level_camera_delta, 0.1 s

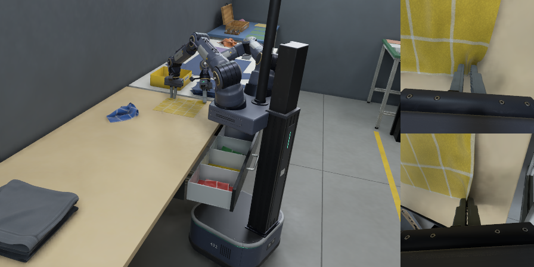R 94 812 2236, 6 85 -53, 25 50 83, 2. L -104 818 2290, 0 100 0, -96 0 29, 11. Base. Camera 1633, 3 42 91, 100 -8 0

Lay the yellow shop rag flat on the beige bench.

R500500500500500500499 L498501501500500500505
